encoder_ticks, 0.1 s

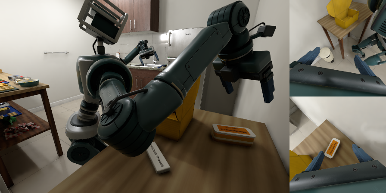R joints -18 84 57 105 -93 95 5, 406 -504 200, 57 -1 -82, 8 -100 6, 90. L joints 70 67 -32 106 -49 90 -60, 388 228 235, 6 -79 -61, -93 18 -32, 110. Torso joints 282. Base. Camera 22 -747 313, 29 90 -33, 95 -31 0
1843,3009,2696,3247,995,3125,2107,90,2848,2812,1680,3251,1486,3071,1366,110,282,0,0,2048

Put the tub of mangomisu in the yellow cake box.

1816,3061,2656,3226,1021,3114,2204,90,2848,2812,1680,3250,1486,3071,1366,110,282,0,0,2048
